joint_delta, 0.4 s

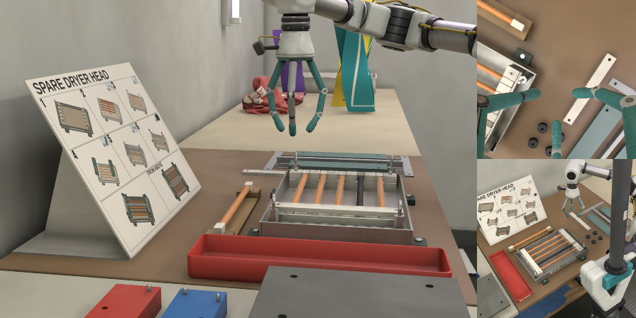R joints 105 46 -82 91 -84 103 -45, 560 -183 103, -1 0 -100, 3 -100 0, 54, tips 0 -34 199, 29 17 199, -29 17 200. Torso joints 253. Camera 368 1149 325, 22 -95 -21, -97 -23 0

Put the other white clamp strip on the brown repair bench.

R494362504540518481680501t500500500i500500501m500500500
